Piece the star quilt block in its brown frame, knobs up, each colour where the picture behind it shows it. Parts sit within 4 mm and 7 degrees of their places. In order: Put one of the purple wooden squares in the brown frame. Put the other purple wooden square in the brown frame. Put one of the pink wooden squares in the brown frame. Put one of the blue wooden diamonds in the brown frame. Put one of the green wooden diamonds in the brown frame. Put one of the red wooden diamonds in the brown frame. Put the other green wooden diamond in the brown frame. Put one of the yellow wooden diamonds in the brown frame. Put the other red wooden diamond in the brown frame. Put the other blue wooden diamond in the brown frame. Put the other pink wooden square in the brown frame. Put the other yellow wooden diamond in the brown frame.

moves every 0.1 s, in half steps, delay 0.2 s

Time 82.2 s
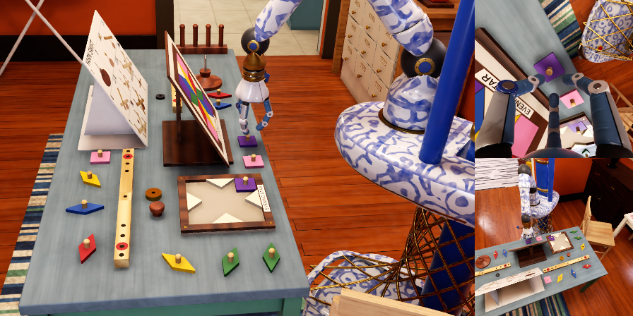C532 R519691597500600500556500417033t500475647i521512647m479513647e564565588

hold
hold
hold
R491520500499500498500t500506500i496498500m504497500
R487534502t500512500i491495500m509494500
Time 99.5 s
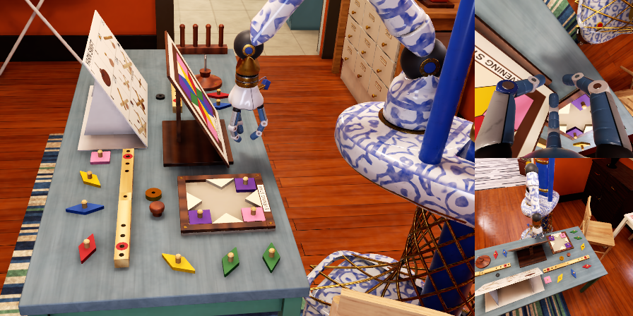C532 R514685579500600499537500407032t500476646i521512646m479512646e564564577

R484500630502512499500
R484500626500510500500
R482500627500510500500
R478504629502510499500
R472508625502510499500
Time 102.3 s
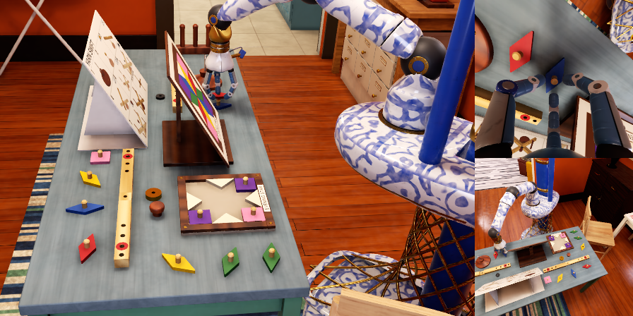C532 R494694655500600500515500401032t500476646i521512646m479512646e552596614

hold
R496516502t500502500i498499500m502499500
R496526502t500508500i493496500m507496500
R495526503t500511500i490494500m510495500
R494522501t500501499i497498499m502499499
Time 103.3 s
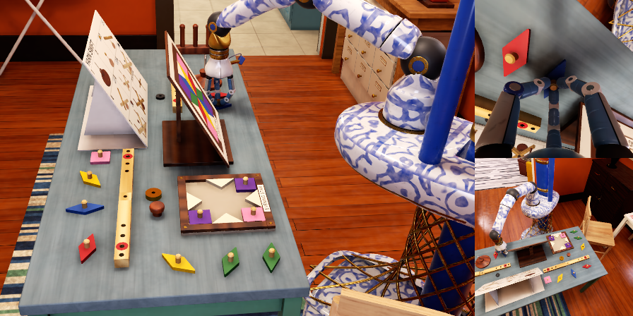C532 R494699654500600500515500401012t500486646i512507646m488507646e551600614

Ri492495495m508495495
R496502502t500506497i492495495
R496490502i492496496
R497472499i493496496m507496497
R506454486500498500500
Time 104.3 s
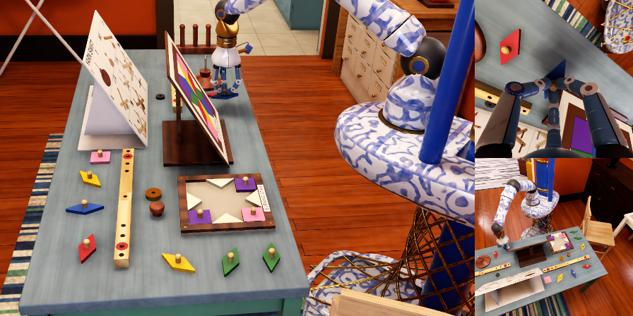C532 R501687646499600500518500402008t500487645i510506645m490506645e556585610

R535494380499492498500
R520498377498492496500
R508502371498492496500
R500504373499492498500
R497504375499492498500
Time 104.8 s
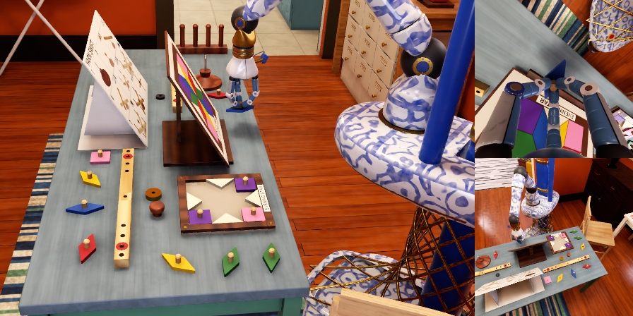C532 R512683615500600500526501403008t500487645i510506645m490506645e563567594

R497506372499492498500
R497506375499494498500e518480442
R496504373499492498500
R495504371497492499500
R497504375498492501500
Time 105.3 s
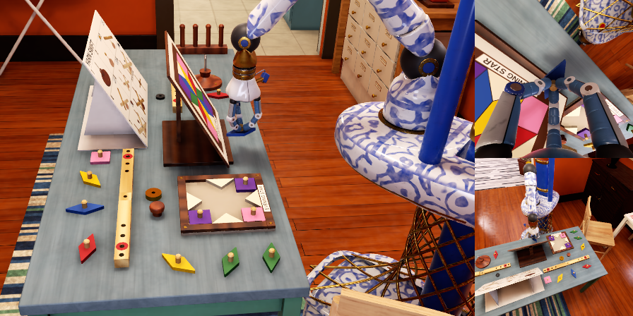C532 R512684581500600501532501405008t500487645i510506645m490506645e564564577

R497506375500492500500
R495508371500492500500
R496514377499494498500
R496520388498494501500
R496532415498494501500e506506457
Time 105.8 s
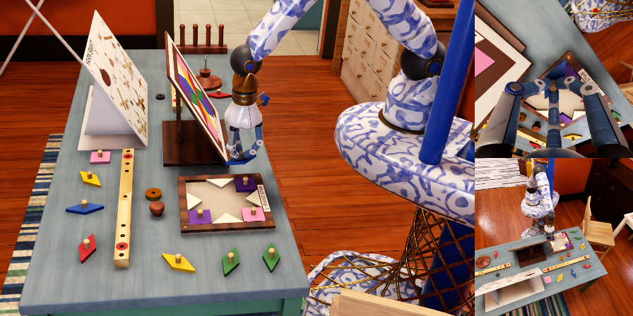C532 R513684546500600501539501408008t500487645i510506645m490506645e564565561

R496542442498494501500
R495542471t500506497i494497497m507495496
R496532491
R497520499
R497512499
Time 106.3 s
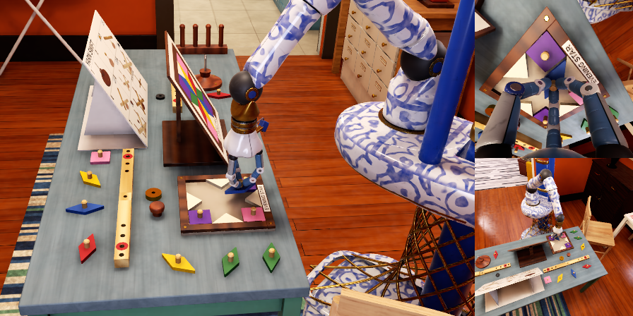C532 R513693530500600500543500410008t500487645i510506645m490506645e560572550

R496508500
hold
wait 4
R496504497
hold
hold
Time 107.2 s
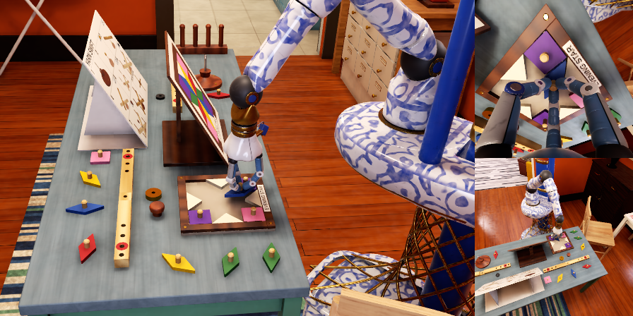C532 R513695530500600500543500410008t500487645i510506645m490506645e559573550

R497502499
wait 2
R495504498500502500500
R494506496500504500500
R496510497
R497514499
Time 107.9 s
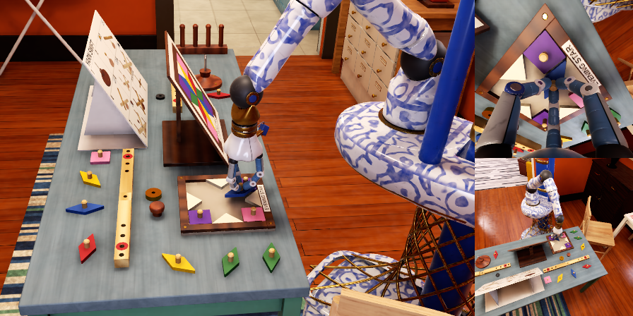C532 R513695530500600500542500409008t500487645i510506645m490506645e559573550

R498514501
R501514502
R500512500
R497508499
hold
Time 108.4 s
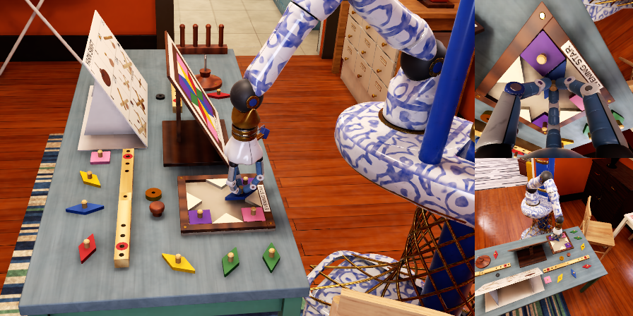C532 R514697530500600500541500409008t500487645i510506645m490506645e558575549

hold
Rt500505498i496497498m505496497
Rt500502499i499499499m502499499
Rt500499500i501500500m499500500
Rt500499500i501501500m499501500
Rt500498500i501501500m498501500
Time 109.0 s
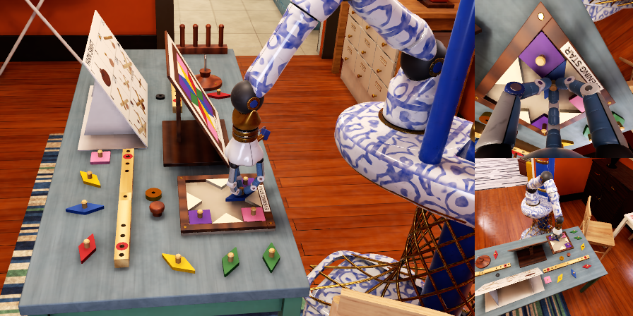C532 R514698530500600500541500409009t500487645i511506645m489506645e558575549

Rt500498500i502501500m498501500
Rt500494500i506503500m494503500
Rt500493501i508505501m493504501
Rt500493501m493504501
Ri505503501
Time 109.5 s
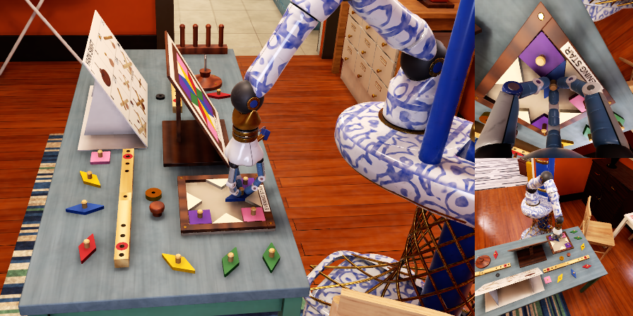C532 R514698530500600500541500409016t500483645i513508645m486508645e558575549

R497502499m497502501
R497494499
R496482497t500499500
R498470487501498497500
R503464474501494497500
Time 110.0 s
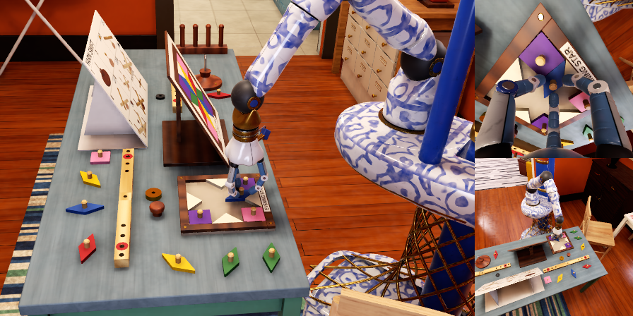C532 R514697530500600500541500409032t500476646i521512646m479512646e559574549

R510468448500490500500
R517476425500488500500
R522488404500488500500
R527498391500486500500
R528504388500486500500
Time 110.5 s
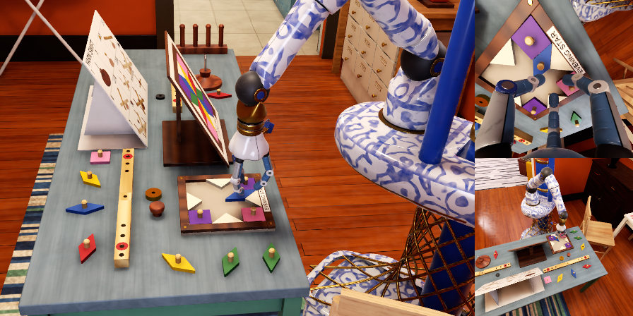C532 R517688520500600500547500412033t500475646i521512646m479512647e564570546

R527506387499486498500e533504448
R526508394499486498500e530506452
R524514404500488500500
R519520424498490501500
R512522443498492501500
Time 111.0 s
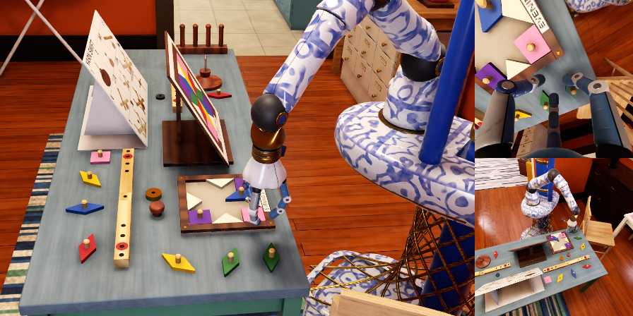C532 R525688491501600500558500418033t500475646i521512646m479512647e568576532

R507520463500494500500
R502520481
R498516492498498501500
R496510495
hold
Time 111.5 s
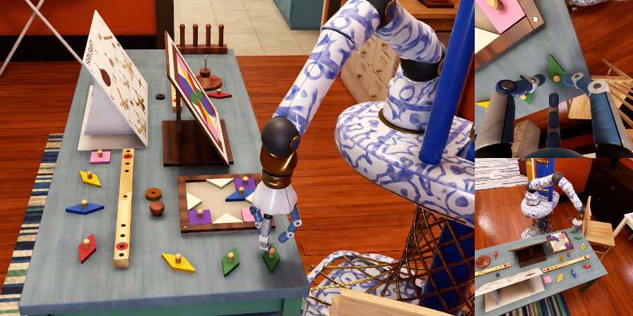C532 R530692478500600501563500422033t500475646i521512646m479512647e568582524

hold
R501518497t500502500i498499500m502499500
R505530497t500508500i493496500m507496500
R505532496t500511500i490494500m510494500
R499528498t500504500i498499500m503498499
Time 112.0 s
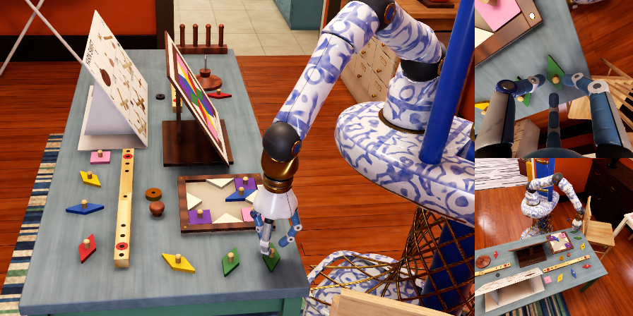C532 R530694477500600500563500423032t500475646i521512646m479512647e568583524

R497518499t500504498i494497497m506496497
R495510498t500501500i498499500m502499500
Rt500501500i499499500m501500500
Rt500503499i496498498m504498498
Rt500507497i491495495m509495495
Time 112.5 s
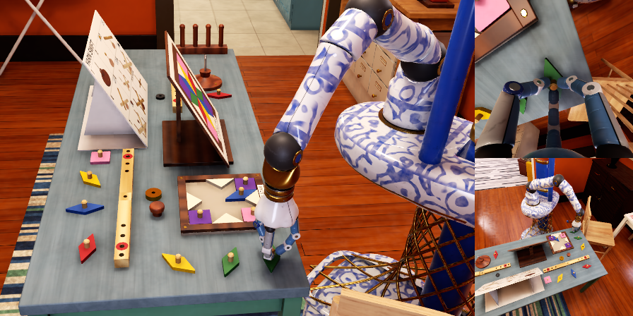C532 R531700477500600500563500423013t500485646i512507646m488507646e567586522

Rt500508497i490494495m509495495
R497500499i492495496
R497488499
R494472501
R487458515499504498500
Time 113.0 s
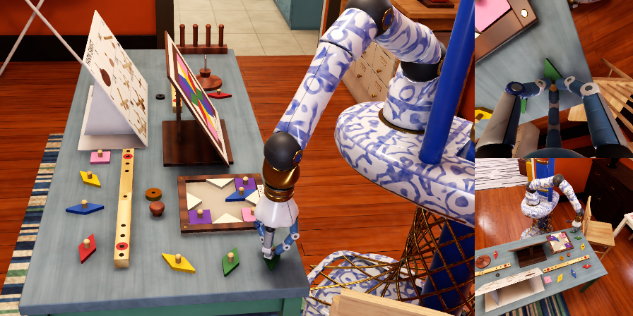C532 R531699477500600500563500423008t500487645i510506645m490506644e567586523

R480452537501508497500
R468458567502508499500
R457468590500510500500e512440556
R452482606499512498500e508448561
R448490612501512497500
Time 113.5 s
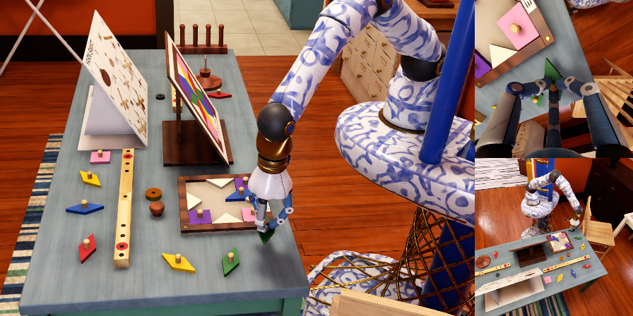C532 R526687488500600500559500419008t500487645i510506645m490506644e568577530

R445496616502512499500
R447498615502512499500
R449504614502510499500
R453514603502510499500
R462528581500510500500
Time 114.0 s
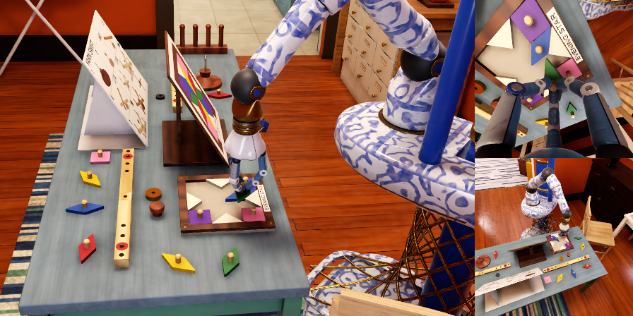C532 R513685519500600500550499413008t500487645i510506645m490506644e563571545

R475540553500506500500
R485538525
R493532508502502499500
R496522500
R495514498
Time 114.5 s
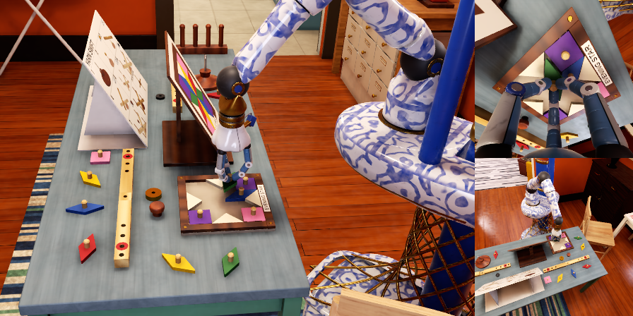C532 R506692534501600500545499411008t500487645i510506645m490506644e557575554

hold
hold
hold
R497508499505498506500
R496512497510496511500
R496514497506496508500
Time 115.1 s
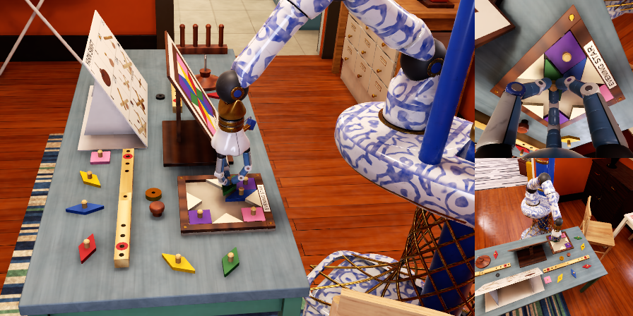C532 R506694534501600500544500410008t500487645i510506645m490506644e556576553

R496516500
R496516502500498500500
R498514501502496499500
R498512501
R497508499500498500500
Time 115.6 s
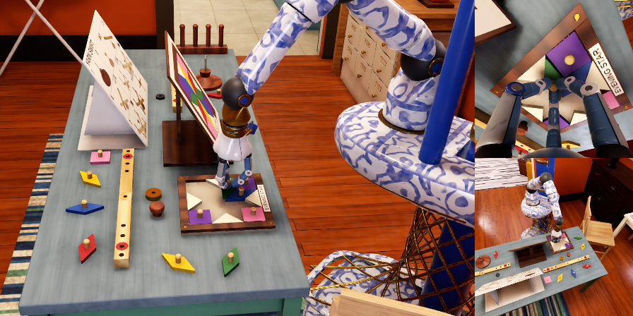C532 R506697535495600504546506412008t500487645i510506645m490506644e556577550

R497506499
hold
Rt500506497i494496497m506496498
hold
Rt500505498i495497498m505497498
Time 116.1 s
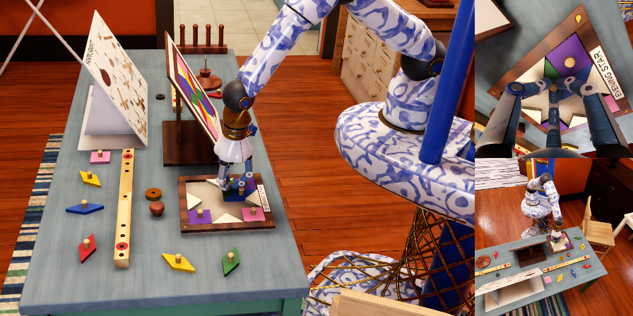C532 R506698535495600504548506412008t500487645i510506645m490506644e556577550

Rt500502499i498499499m502499499
Rt500499500i501500500m500500499
Rt500499500i501501500m499501499
Rt500498500i502501500m498501500
Rt500498500i502501500m498501500
Rt500494500i505503500m495503500
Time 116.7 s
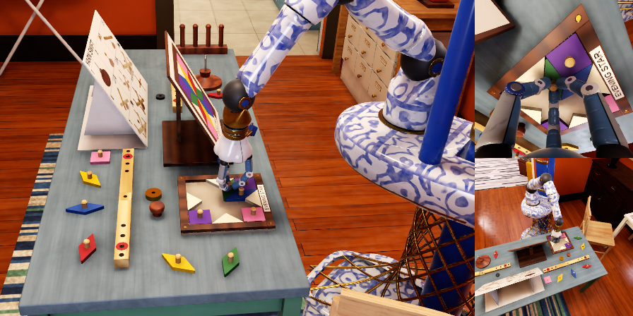C532 R506698535495600504548506412010t500486646i511507645m489506645e556577550

Rt500492500i508504501m492505501
Ri508504501
Rt500495501m494503502
R496500500i503502501m497502501
R496490500
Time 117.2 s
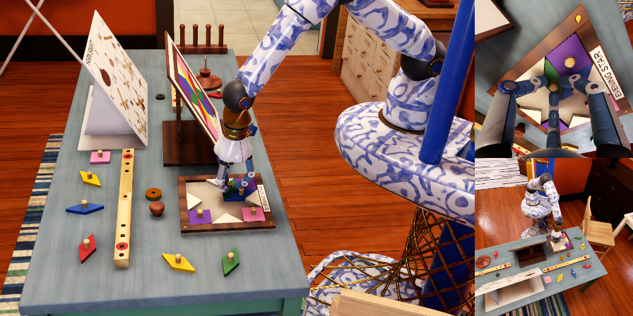C532 R506698535495600504548506412026t500478646i518510646m482510645e556577550

R496478502500504500500e529464504
R501464515498520501500e537454508
R505456533498536501500
R514458560498550501500
R519468580498558501500
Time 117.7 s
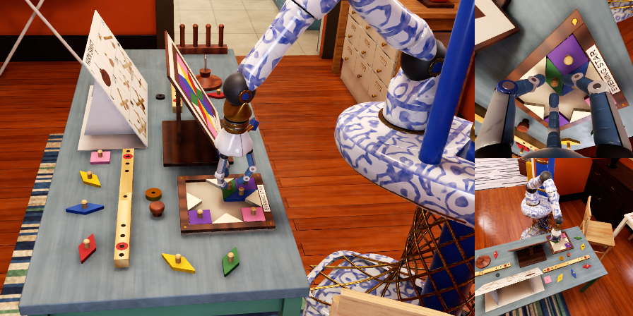C532 R506694535495600504545506411032t500475647i521512647m479512646e559574550

R523478591496562500500
R523486593496562500500
R521490597498564501500
R519492598498562501500
R514494598497562499500
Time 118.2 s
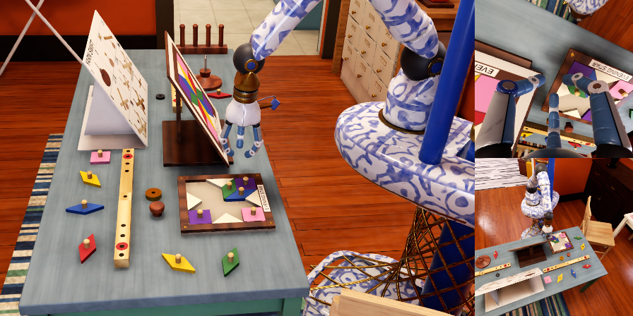C532 R512684557496600503491502400033t500475647i521512647m479512646e566564559

R509496600497562499500
R501500598499562498500e510488530
R495502598500562500500e503496530
R486504598498562501500e497500535
R481506598498560501500
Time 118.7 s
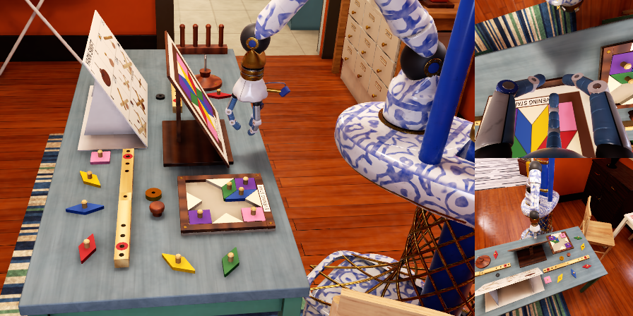C532 R516682584497600502437500422033t500475647i521512647m479512646e567561568

R475508599500562500500
R472510598500562500500
R470510597498562501500
R471510596498562501500
R470510597501562502500
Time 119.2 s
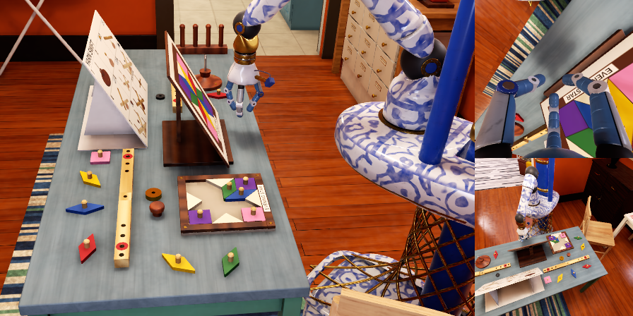C532 R511683610498600502405499470033t500475647i521512647m479512646e560568576

R470510597501562502500
R471512596500562500500
R471512599500562500500e480544550
R470510597501562502500e482548554
R470510597501562502500e487552560
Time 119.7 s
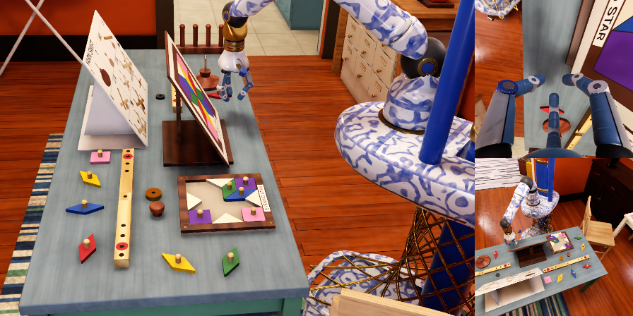C532 R504685636500600501404500527033t500475647i521512647m479512646e550581587

R471514599501562502500
R469518595501560502500
R471522586501556502500
R473526573501548502500
R481526547501532502500
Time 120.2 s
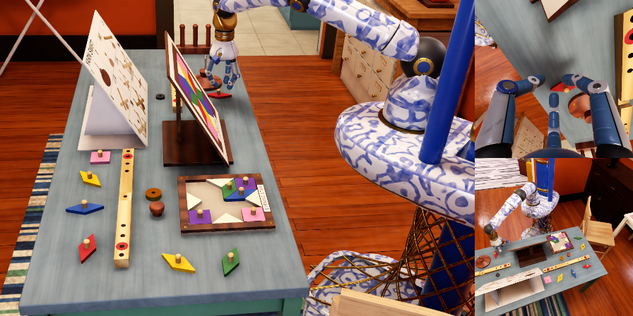C532 R497687662501600500434500575033t500475647i521512647m479512646e545601604

R487526529502522504500
R489518514502512504500
R492512506501506502500
hold
hold
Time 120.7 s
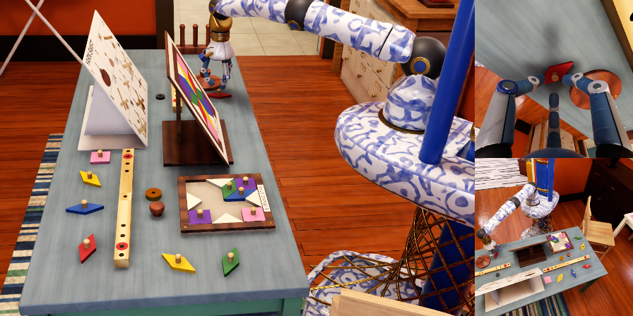C532 R494693673500600500459500591033t500475647i521512647m479512646e547615615

hold
hold
hold
R493504504
R494504505
hold
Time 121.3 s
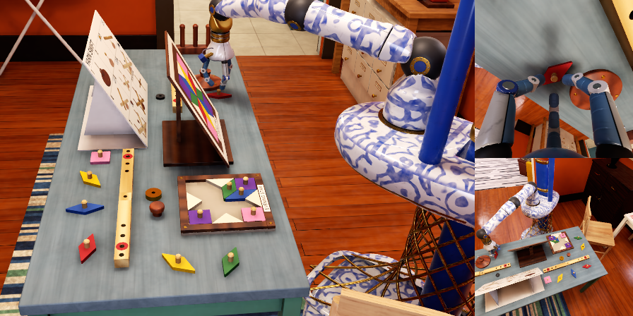C532 R494693673499600500460499592033t500475647i521512647m479512646e547615615

hold
hold
R494516501t500506500i495497500m505497500
R494530501t500511500i490494500m509494500
R495532503t500505500i496498500m504498500
R495528503t500505498i494496497m506496497
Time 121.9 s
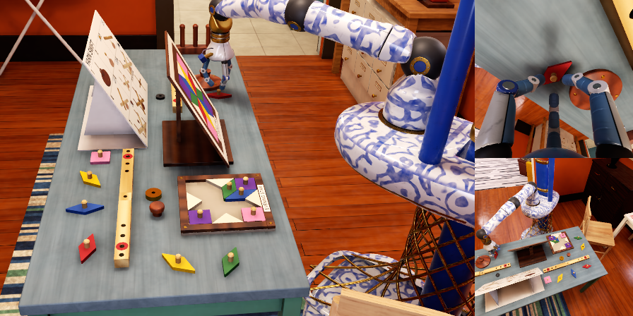C532 R494694674499600500460499592031t500476647i520512647m480512647e547616616

R495518503t500502500i498499500m502499500
R495510503t500501500i499499500m501499500
Rt500503499i496498499m504498499
Rt500507496i491495495m509495495
Rt500503501i498499501m502499501
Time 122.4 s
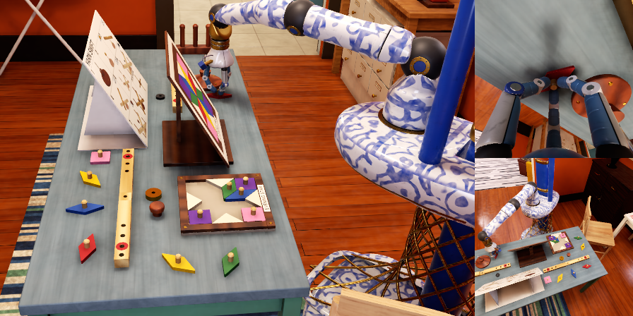C532 R494699674499600500460500592014t500485646i513507646m487508646e547619616

Rt500501500i499499500m501500500
R493502504t500504498i495497497m505497497
R493488504502498499500t500507496i490494494m509494494
R495472498502494499500m508495495
R501456479499484498500m508495496
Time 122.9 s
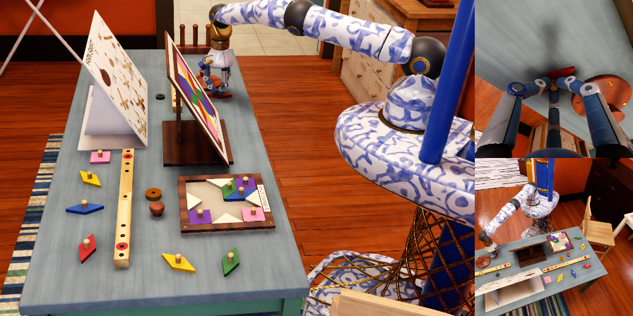C532 R494699674499600500460499592010t500487646i511506646m489507646e547619616

R506448457499472498500m508496496
R515452426499462498500e499386425
R522462400499456498500t500507497e504384409
R525474383498454496500
R528482375498452496500
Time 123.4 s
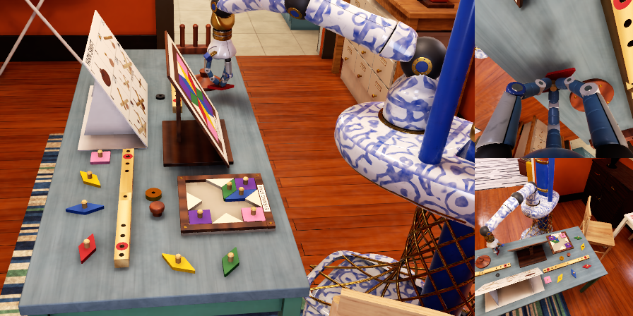C532 R496688664499600501443499582008t500488645i510506645m490506645e545602605

R527488373498450496500
R525488370498448496500
R519490370498450496500
R514490370498450496500
R511492368500450496500
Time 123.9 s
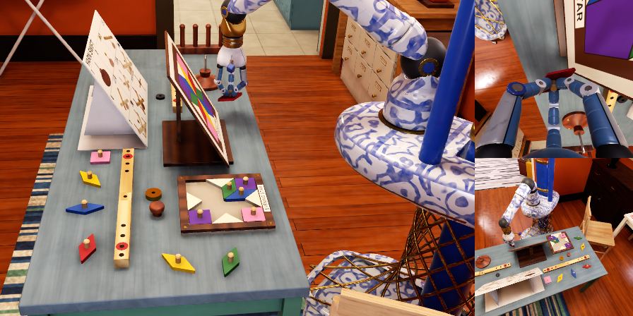C532 R504682632499600500413499549007t500488645i510506645m490506645e551579582

R505492369499450498500
R500492369499450498500e546458448
R496494368498450496500
R494494369499450498500
R494496369499450498500
